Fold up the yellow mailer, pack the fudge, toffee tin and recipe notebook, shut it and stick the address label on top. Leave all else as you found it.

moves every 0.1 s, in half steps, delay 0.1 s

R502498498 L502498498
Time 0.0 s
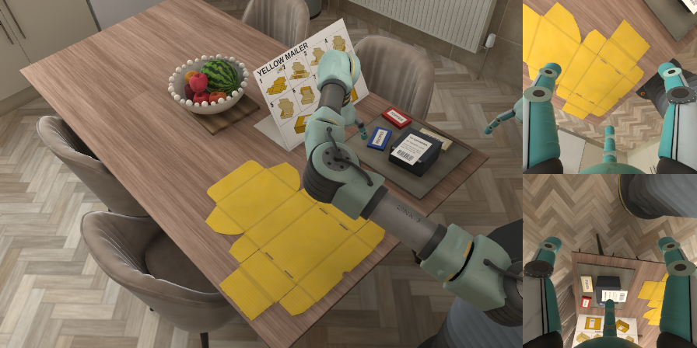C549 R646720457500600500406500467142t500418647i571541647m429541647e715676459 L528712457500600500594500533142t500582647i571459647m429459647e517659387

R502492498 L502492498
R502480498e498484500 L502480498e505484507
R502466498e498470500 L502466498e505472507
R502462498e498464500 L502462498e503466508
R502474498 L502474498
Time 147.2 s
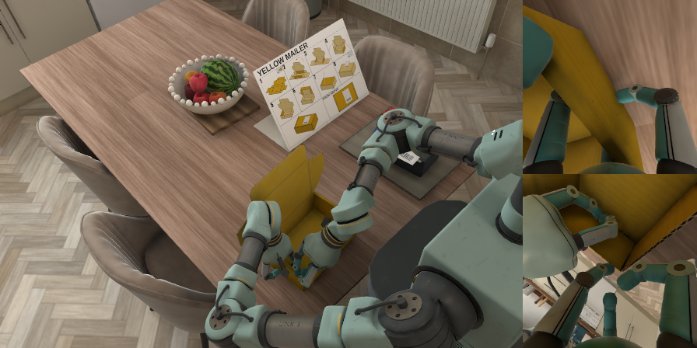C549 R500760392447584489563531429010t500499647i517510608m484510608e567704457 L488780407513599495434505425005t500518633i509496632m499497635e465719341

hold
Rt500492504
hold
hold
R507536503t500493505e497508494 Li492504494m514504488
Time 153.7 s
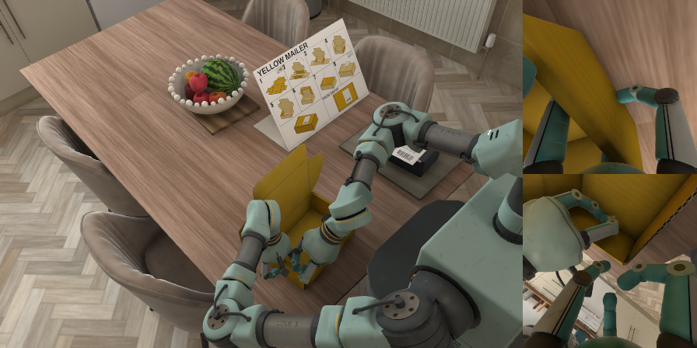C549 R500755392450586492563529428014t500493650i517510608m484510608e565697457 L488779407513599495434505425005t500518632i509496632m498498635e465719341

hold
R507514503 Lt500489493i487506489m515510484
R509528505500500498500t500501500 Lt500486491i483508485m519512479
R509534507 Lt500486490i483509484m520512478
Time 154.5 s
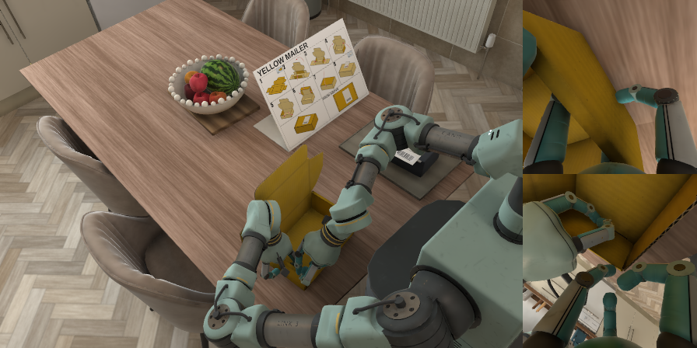C549 R500759393450586491563529428011t500502645i517510608m484510608e566701457 L488780407513599495434505425004t500517632i509496632m499498634e465719341

R509536503
R509536503
Rt500496503
hold
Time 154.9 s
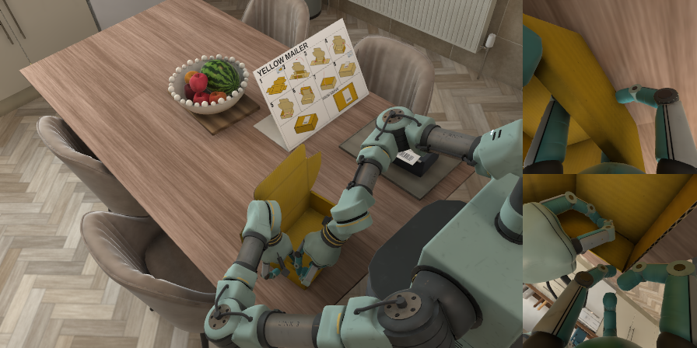C549 R500760393449585491563530428011t500503644i517510608m484510608e567702458 L488780407513599495434505425004t500517632i509496632m498498634e465719341

hold
R511540502
R511544502t500495504
hold
Rt500493506
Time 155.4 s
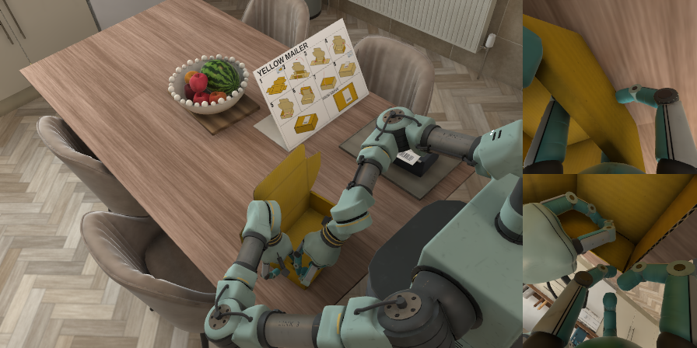C549 R500760393448585491563530428011t500503643i517510608m484510608e567702458 L488780407513599495434505425004t500517632i509496632m498498634e465719341

hold
Rt500493507
hold
Rt500491507
Rt500490507
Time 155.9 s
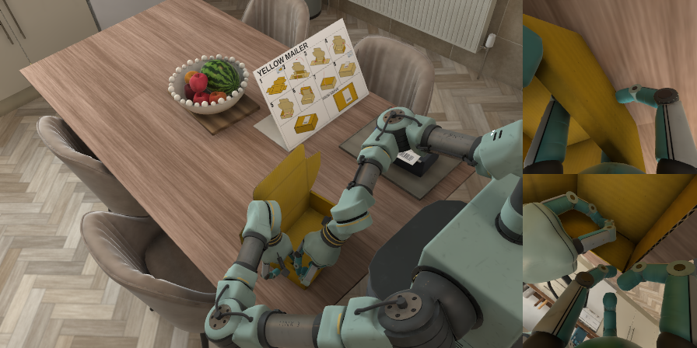C549 R500760393448585491563531428012t500504644i517510608m484510608e567703458 L488780407513599495434505425004t500517632i509496632m498498634e465719341

Rt500489507 Lt500487492i484508486m519512480
Rt500488508 Lt500489493i486507489m517511483
Lt500490494i488506490m515510485
Rt500488507 Lt500491494i489505491m514510486
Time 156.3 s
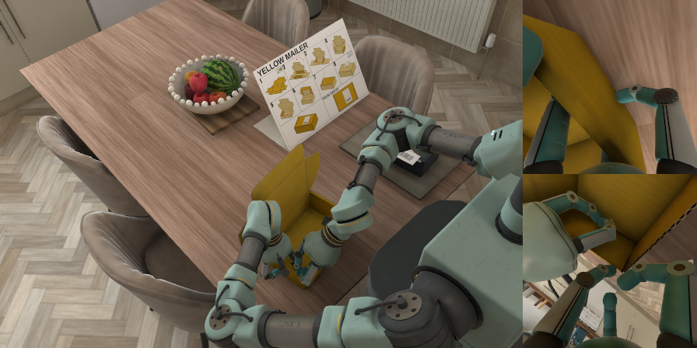C549 R500760393448585491563530429011t500503645i517510608m484510608e567702458 L488780407513599495434505425004t500517632i509496632m498498635e465719341

Rt500488507 Lt500492495i490505492m513509487
Rt500487507
Lt500493495i491504493m513509488
R509548505t500489506 Lm512508488
Rt500489505
